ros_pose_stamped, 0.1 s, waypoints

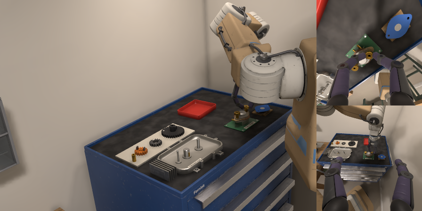R 313 56 325, 57 65 -50, 75 -66 0, 126, tips 0 -74 146, 0 74 147. L 502 228 65, 0 0 -100, 9 -100 0, 14, tips 0 16 145, 0 -15 146. Base. Camera -777 462 634, 92 6 -39, 3 -99 -10
right_pose: {position: {x: 0.3135, y: 0.0560, z: 0.3245}, orientation: {x: -0.788, y: -0.359, z: -0.455, w: 0.208}}
right_gripper: {position: 0.1261}
right_thumb: {thumb_x: 0.0000, thumb_y: -0.0744, thumb_z: 0.1461}
right_index: {index_x: 0.0000, index_y: 0.0736, index_z: 0.1467}
left_pose: {position: {x: 0.5023, y: 0.2284, z: 0.0653}, orientation: {x: -0.999, y: -0.044, z: -0.001, w: 0.001}}
left_gripper: {position: 0.0143}
left_thumb: {thumb_x: 0.0000, thumb_y: 0.0157, thumb_z: 0.1453}
left_index: {index_x: 0.0000, index_y: -0.0152, index_z: 0.1455}
base: {forward: 0.0000, left: 0.0000, turn_left: 0.000}

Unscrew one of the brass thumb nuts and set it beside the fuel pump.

right_pose: {position: {x: 0.3140, y: 0.0558, z: 0.3243}, orientation: {x: -0.788, y: -0.359, z: -0.455, w: 0.208}}
left_pose: {position: {x: 0.5017, y: 0.2285, z: 0.0650}, orientation: {x: -0.918, y: -0.397, z: 0.000, w: 0.000}}
left_gripper: {position: 0.0006}
left_thumb: {thumb_x: 0.0000, thumb_y: -0.0007, thumb_z: 0.1379}
left_index: {index_x: 0.0000, index_y: 0.0090, index_z: 0.1340}
base: {forward: -0.0003, left: 0.0008, turn_left: -0.001}
